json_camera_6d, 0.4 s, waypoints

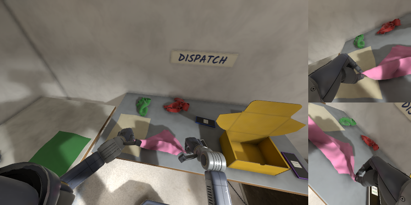R 190 275 643, -1 67 74, -9 -74 67, 0, tips 15 39 125, 18 52 126, 6 45 62, -10 43 56, -22 42 51. L -123 220 653, 20 61 77, 8 77 -63, 0, tips 14 -39 125, 16 -53 126, 7 -45 63, -10 -43 56, -22 -42 51. Base. Head 10 42. Camera 685, 0 -74 -67
{"right": {"position": [0.190, 0.275, 0.643], "rotation": [-0.996, 0.055, -0.068, -0.086, -0.737, 0.670], "gripper": 0.000, "thumb": [0.015, 0.039, 0.125], "index": [0.018, 0.052, 0.126], "middle": [0.006, 0.045, 0.062], "ring": [-0.010, 0.043, 0.056], "little": [-0.022, 0.042, 0.051]}, "left": {"position": [-0.123, 0.220, 0.653], "rotation": [0.976, -0.188, -0.106, 0.079, 0.770, -0.634], "gripper": 0.000, "thumb": [0.014, -0.039, 0.125], "index": [0.016, -0.053, 0.126], "middle": [0.007, -0.045, 0.063], "ring": [-0.010, -0.043, 0.056], "little": [-0.022, -0.042, 0.051]}, "base": [0.000, 0.000, 0.000], "head": [0.175, 0.735]}

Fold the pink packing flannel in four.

{"right": {"position": [0.189, 0.284, 0.643], "rotation": [-0.995, 0.061, -0.074, -0.095, -0.735, 0.672], "gripper": 0.000, "thumb": [0.016, 0.052, 0.121], "index": [0.019, 0.040, 0.121], "middle": [0.006, 0.045, 0.062], "ring": [-0.010, 0.043, 0.056], "little": [-0.021, 0.042, 0.051]}, "left": {"position": [-0.123, 0.228, 0.650], "rotation": [0.977, -0.190, -0.097, 0.086, 0.768, -0.635], "gripper": 0.000, "thumb": [0.016, -0.054, 0.121], "index": [0.019, -0.038, 0.120], "middle": [0.007, -0.045, 0.062], "ring": [-0.011, -0.043, 0.056], "little": [-0.022, -0.042, 0.051]}, "base": [0.000, 0.000, 0.000], "head": [0.175, 0.735]}
